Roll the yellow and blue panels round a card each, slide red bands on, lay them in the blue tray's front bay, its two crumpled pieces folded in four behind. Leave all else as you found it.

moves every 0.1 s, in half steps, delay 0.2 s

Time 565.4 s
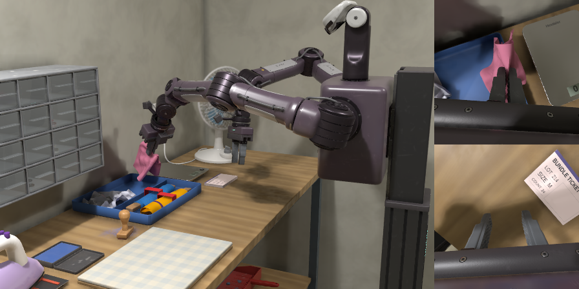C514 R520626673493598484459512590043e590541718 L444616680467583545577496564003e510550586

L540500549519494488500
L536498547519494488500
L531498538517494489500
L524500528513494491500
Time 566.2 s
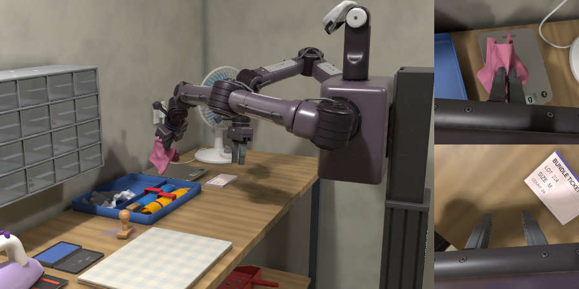C514 R520626673493598484459512590043e590541718 L456617697474576559569472566003e511555590

L506520503500500502500
L506520501
L506518499498502502500
L504514498
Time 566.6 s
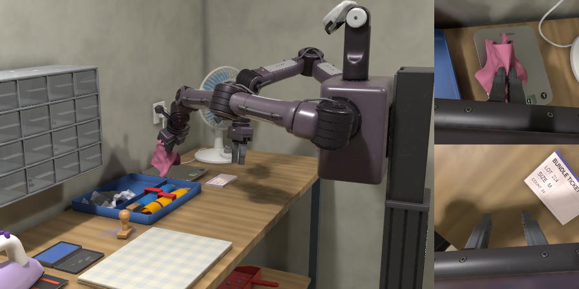C514 R520626673493598484459512590043e590541718 L457621699474576559569472567003e511558591

L504508496500500500500
L502502496
hold
hold
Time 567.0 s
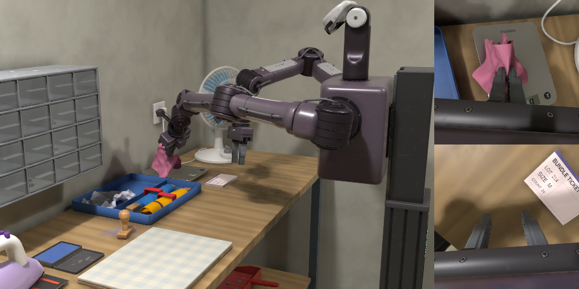C514 R520626673493598484459512590043e590541718 L457624699473577559570473566003e512559592

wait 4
L502496498
hold
hold
hold
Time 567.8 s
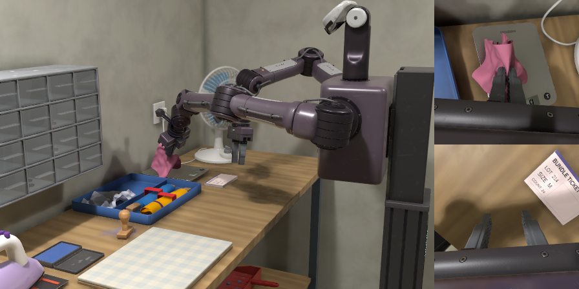C514 R520626673493598484459512590043e590541718 L457623700473577559570473566003e512559593

hold
hold
L501504494
L501508492
L499512492
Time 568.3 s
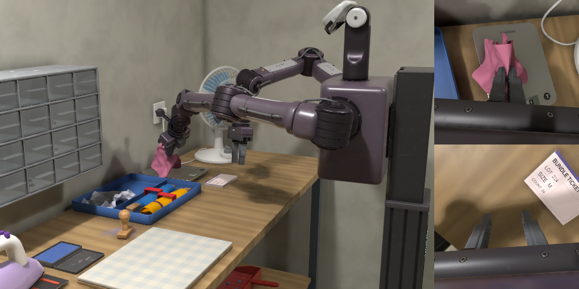C514 R520626673493598484459512590043e590541718 L457624699473577559570473566003e512559592

L497510492
L497512490
L497512488
L495512486
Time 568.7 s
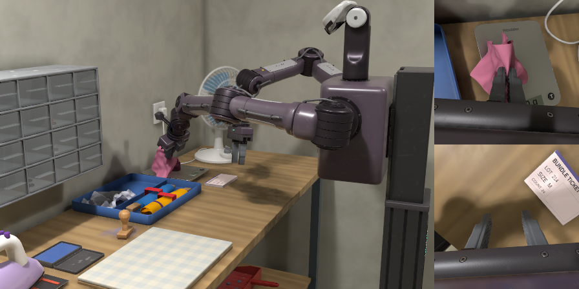C514 R520626673493598484459512590043e590541718 L456627699474577559570473566003e511561592

L493512485
L493514485
L493514483502500498500
L492512479504498498500
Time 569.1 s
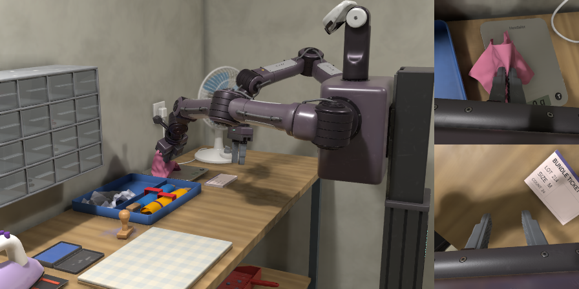C514 R520626673493598484459512590043e590541718 L454630696474577559570473566003e510562590

L490510477
L486510475500500500500
L486510473498502502500
L486508471495504506500
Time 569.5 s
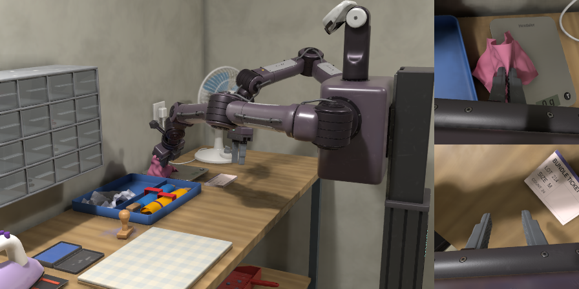C514 R520626673493598484459512590043e590541718 L451633692474576559569472567003e508564586

L484506471489506509500
L481502469485506511500
L481502469481508514500
L479502468481508514500
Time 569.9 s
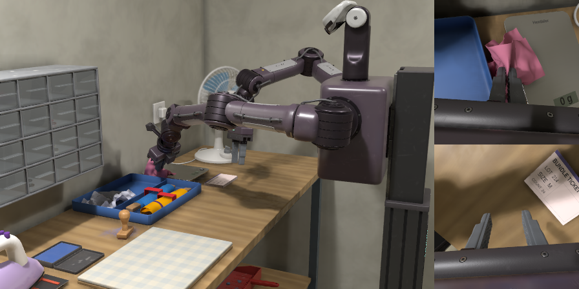C514 R520626673493598484459512590043e590541718 L447635686471579554573481566003e508563586

L479502468481506512500
L479506466481504510500
L477506466483502507500
L477506466486500503500
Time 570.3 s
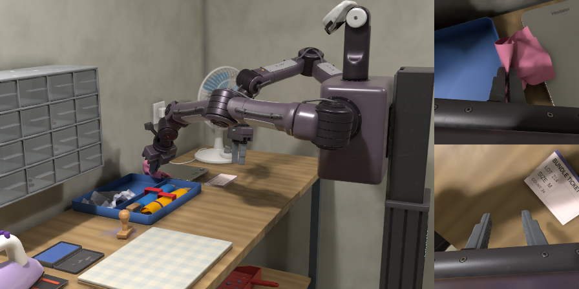C514 R520626673493598484459512590043e590541718 L442636680466583544577498563003e510561589

L479506466488500501500
L481508467490500501500
L481508467494498501500
L481510469496498500500
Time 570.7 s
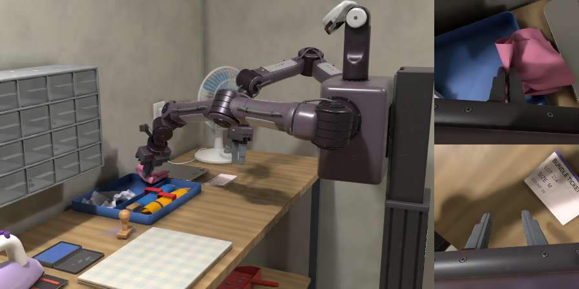C514 R520626673493598484459512590043e590541718 L437638674465587536577505563003e512563593

L481510469
L486512473
L488514471
L490514475
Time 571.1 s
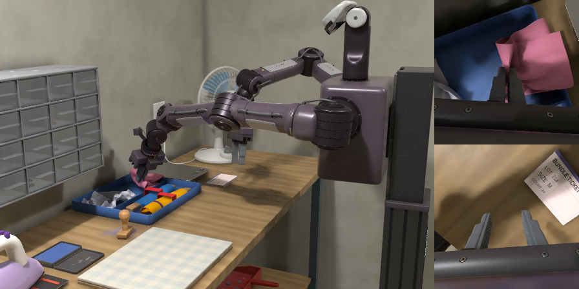C514 R520626673493598484459512590043e590541718 L432641668465587534577506564003e511565592

L490512477
L490512479
L494510482
L499506488
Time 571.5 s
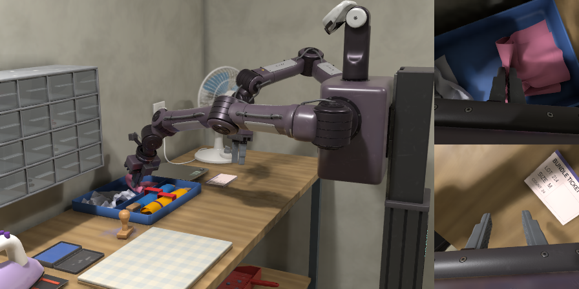C514 R520626673493598484459512590043e590541718 L429644664465587534577506564003e510567590

hold
hold
hold
hold
hold
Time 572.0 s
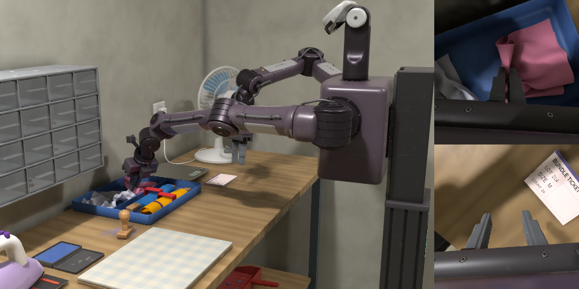C514 R520626673493598484459512590043e590541718 L428645663465587534577506564003e510568590

L505498494
L507498493
hold
L505498494502500500500
hold
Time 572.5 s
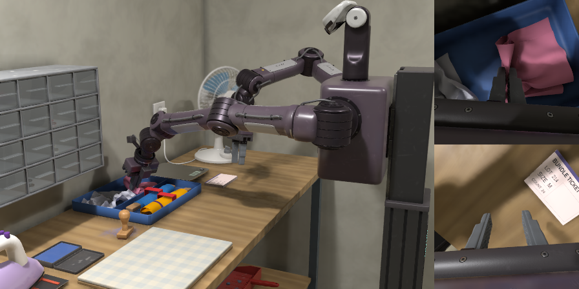C514 R520626673493598484459512590043e590541718 L428645663465587534577506564003e510568589

hold
hold
L504498496500500500512
hold
hold
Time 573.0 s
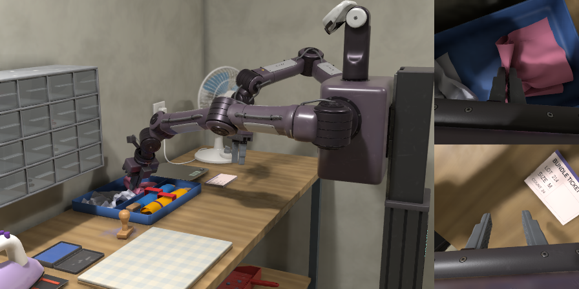C514 R520626673493598484459512590043e590541718 L428645663465587535577505564003e509567589

hold
hold
hold
hold
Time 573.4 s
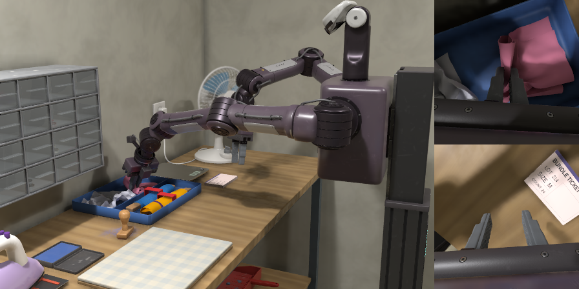C514 R520626673493598484459512590043e590541718 L428645663465587535577505564015e509567589

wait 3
L499498486
L490498477500500500503
L486492471500500500503
L487484469500500500507
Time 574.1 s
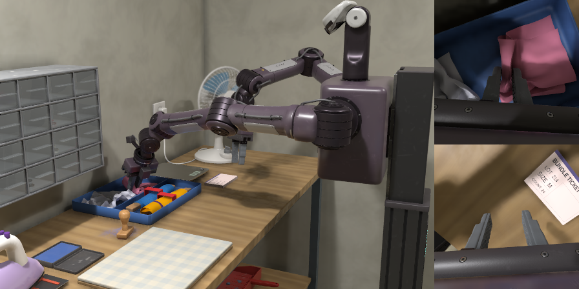C514 R520626673493598484459512590043e590541718 L427645661465587534577506564015e509568588

L493468470
L502456476500498500505
L508450481502492500500
L511452483502484498504
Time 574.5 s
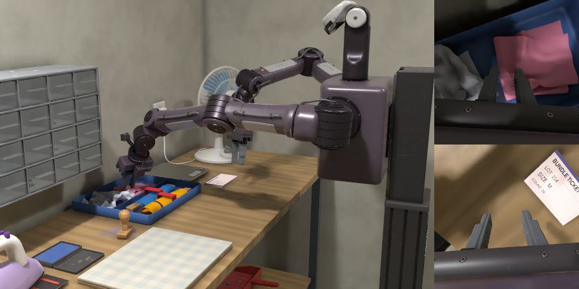C514 R520626673493598484459512590043e590541718 L424639656465587534577506564027e506562582

L510454481502480496500
L513454483502478496505
L513454483502478496500
L513456483502480496500
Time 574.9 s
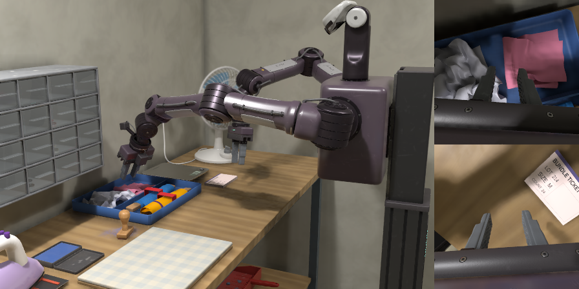C514 R520626673493598484459512590043e590541718 L426629653462587530567503574036e505555577

L511462485502484496500
L507474487502488498500
L503486494
L504496496500500500503
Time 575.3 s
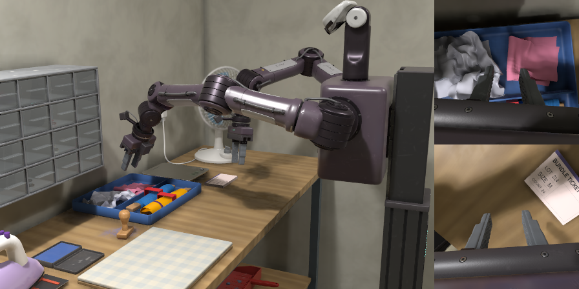C514 R520626673493598484459512590043e590541718 L428621650461588527557500582036e505550575

L504500498
hold
hold
hold
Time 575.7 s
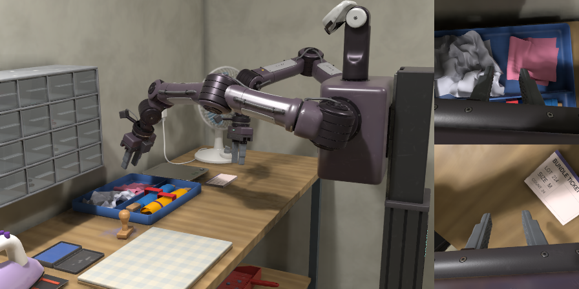C514 R520626673493598484459512590043e590541718 L428621650461588527557500582036e505550575

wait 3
L502498498
L500498500
hold
hold
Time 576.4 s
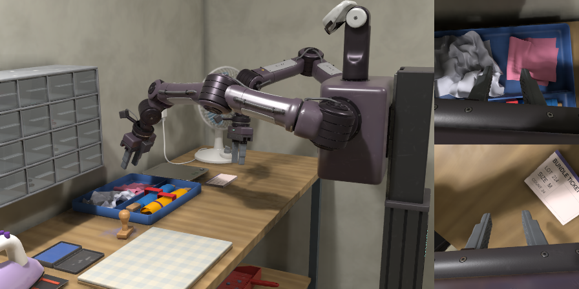C514 R520626673493598484459512590043e590541718 L428621651461588527557500582039e505550576

hold
L505498494502494498500
L507498493506488498500
L509498491510480495500
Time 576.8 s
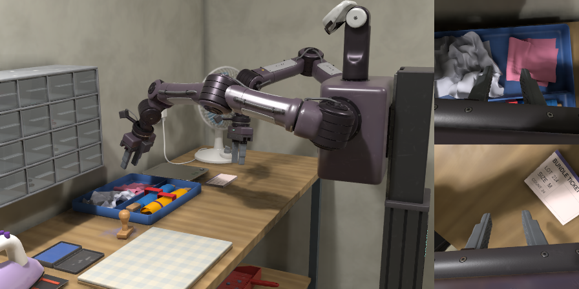C514 R520626673493598484459512590043e590541718 L428621651461588526556500583039e505550576

L513498491513472493500
L515498491515468493500
L515498489515466491500
L515498487515466491500
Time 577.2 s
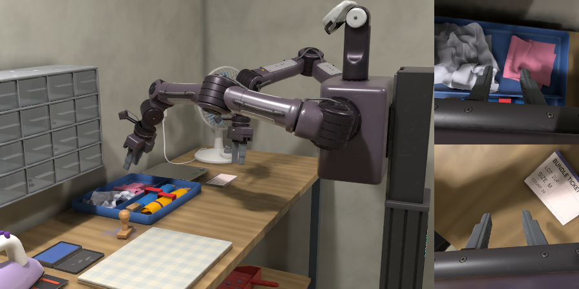C514 R520626673493598484459512590043e590541718 L430621649459587527538489592039e504550571

L515498489515466493500
L515498489513466493500
L515498491515468491500
L515498491515468491500
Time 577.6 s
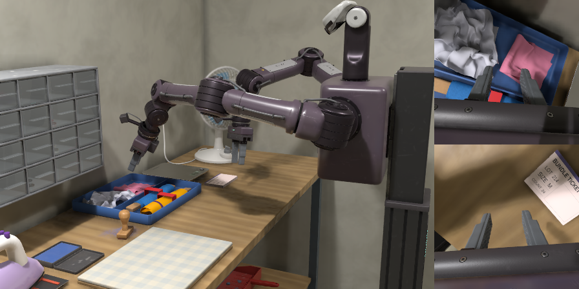C514 R520626673493598484459512590043e590541718 L433620647458587526512477597039e502551567

L515498489515466491500
L515498489515466493500
L515498489515466493500
L513498487515468491500
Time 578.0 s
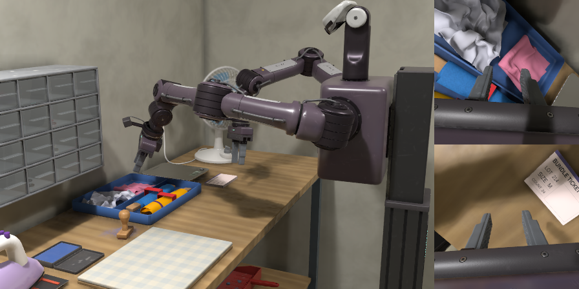C514 R520626673493598484459512590043e590541718 L436620646457587525486466593039e501553562

L511500487515468491500
L507502485517468493500
L507502485517468493500
L505502484517468493500
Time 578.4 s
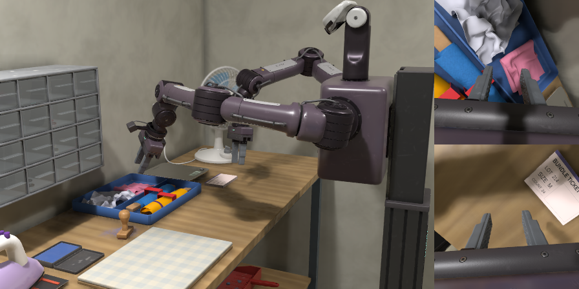C514 R520626673493598484459512590043e590541718 L438620643456586525461456581039e500555558

L507502483517468493500
L505502484517468493500
L505502486517468493500
L505504484517468493500
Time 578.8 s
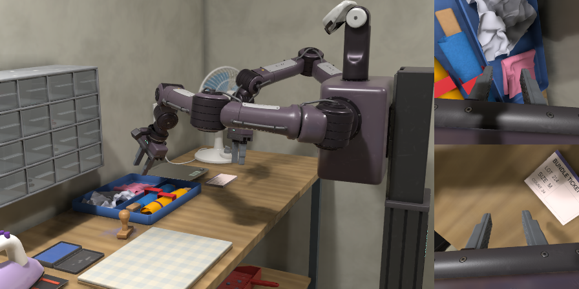C514 R520626673493598484459512590043e590541718 L438621640455585526441449563039e499558554

L507502483518468494500
L505502484518468494500
L505502484517468493500
L505502484517468493500
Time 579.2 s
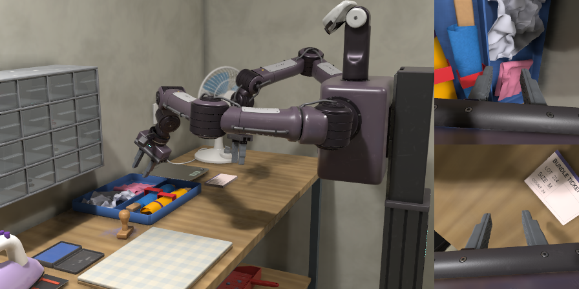C514 R520626673493598484459512590043e590541718 L439622637452584526425446539039e499562549

L507504483517468493500e499508490
L507502485519468492500
L505500484519468492500
L503504484517468493500
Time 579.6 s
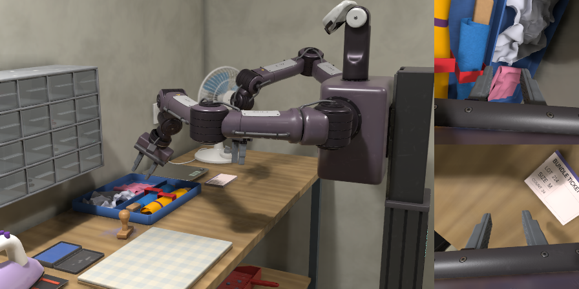C514 R520626673493598484459512590043e590541718 L440623634451583526416447511039e499564546

L498506482517468493500
L494506482519470492500
L494508480521470492500
L492506479521468492500
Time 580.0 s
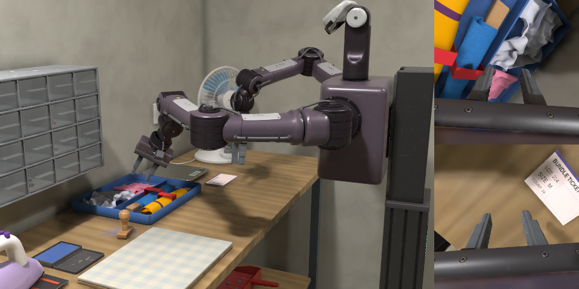C514 R520626673493598484459512590043e590541718 L439624630450583525414453483039e499567542

L492506481519470492500
L492506481519470492500
L494508480521470492500
L492506481522470494500
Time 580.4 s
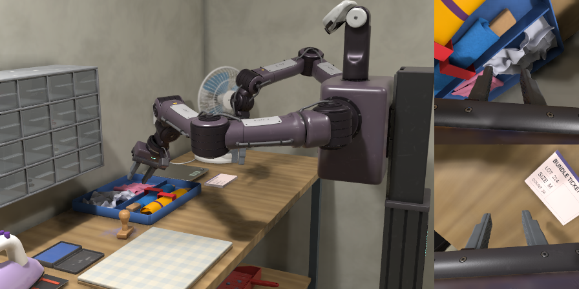C514 R520626673493598484459512590043e590541718 L437626626448582526418462456039e500571538

L492508481519470492500
L490508481519470492500e503510492
L488510477521470492500e505510488
L480512476521470492500e503510488
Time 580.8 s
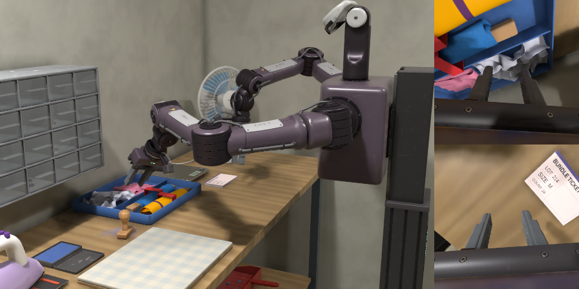C514 R520626673493598484459512590043e590540718 L435628622447580527430476433039e501574534

L472518472521470492500e503514494
L468518473519472492500e504516496
L470518474519474492500
L478512480516480495500
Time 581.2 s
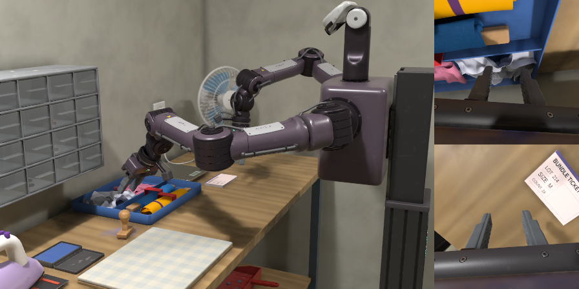C514 R520626673492598484459512590043e590541718 L429632616446579527446492416039e502576531

L487506487510488497500
L496500494504494500500
hold
hold
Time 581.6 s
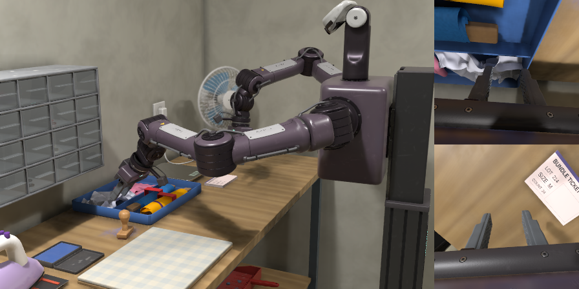C514 R520626673493598484459512590043e590541718 L425634613445579528455500411039e503578529

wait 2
L502498502
hold
L502498502
hold
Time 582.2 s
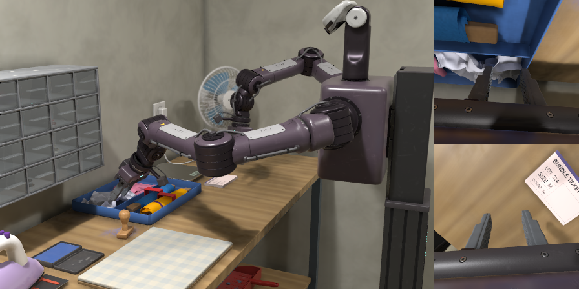C514 R520626673493598484459512590043e590541718 L425634613445579528455500411039e503578529

hold
hold
L500500500
L498504502
L498506502
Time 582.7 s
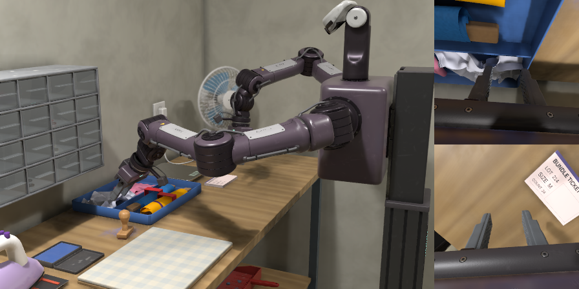C514 R520626673493598484459512590043e590541718 L425634613445579527455500411039e503578530

L496506502
L494506502
L496506502
L496506504
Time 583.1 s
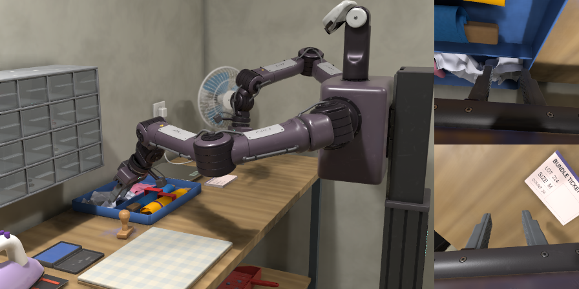C514 R520626673493598484459512590043e590541718 L424636614445579527455500411039e503579531

L496506504
L496506502
L496506502
L496506502
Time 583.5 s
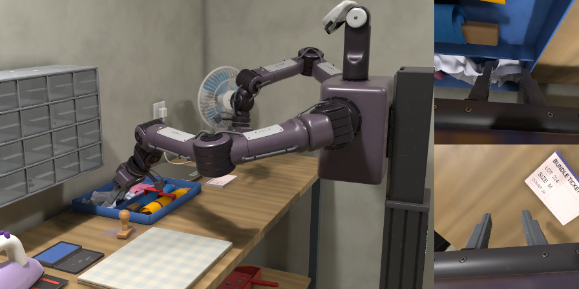C514 R520626673493598484459512590043e590541718 L422638615445579528455500411039e502580532

L496508502
L496508502
L496508504
L496506502
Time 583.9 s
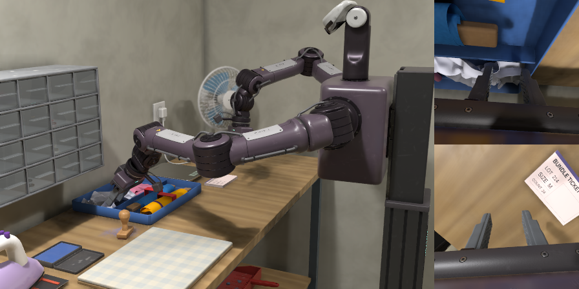C514 R520626673493598484459512590043e590541718 L421640616445579528455500411039e502580534

L496506502
L496508502
L496508502
L498508502
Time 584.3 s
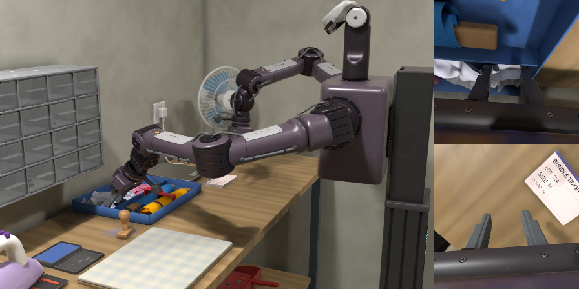C514 R520626673493598484459512590043e590541718 L419642616445579527455500411039e502581536

L498506502
L496506502
L496506502
L498508502
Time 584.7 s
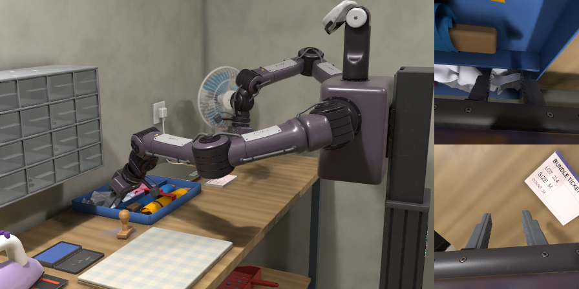C514 R520626673493598484459512590043e590541718 L418644617445579527455500411039e502582537

L496508502
L496506502
L498504502
L500500500500500500497
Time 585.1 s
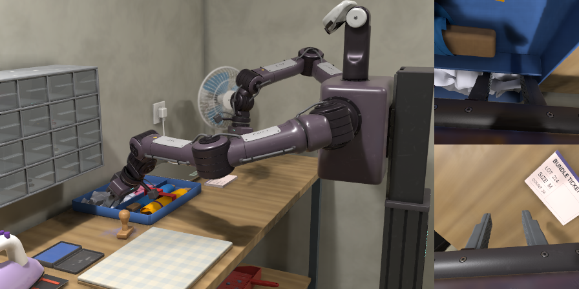C514 R520626673493598484459512590043e590541718 L417646618445579528455500411039e502583539

L502498498
hold
hold
hold
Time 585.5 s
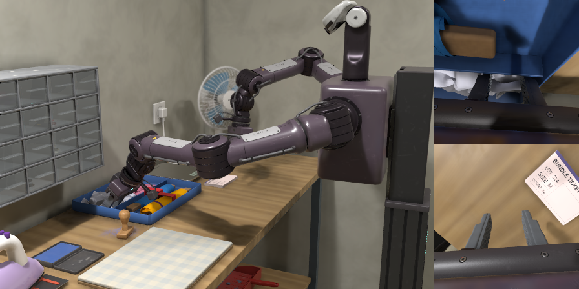C514 R520626673493598484459512590043e590541718 L417646618445579528455500411036e502583539

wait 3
L502498500500500500503
L502500500
hold
L504502500
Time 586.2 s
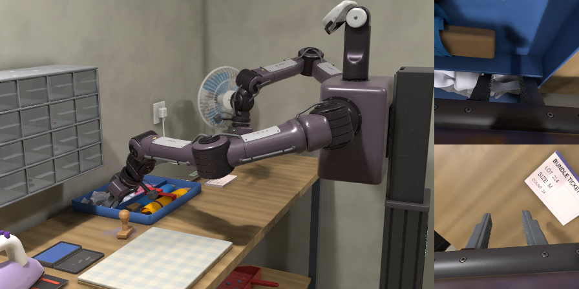C514 R520626673493598484459512590043e590541718 L417646618445579528455500411036e502583539

hold
hold
L502502498500500500493
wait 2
L502502500500500500493
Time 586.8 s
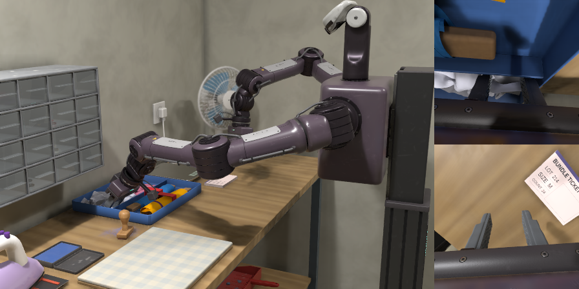C514 R520626673493598484459512590043e590541718 L417647618445579528455500411039e502583539

hold
L502502500500500500493
hold
L504502500500500500493
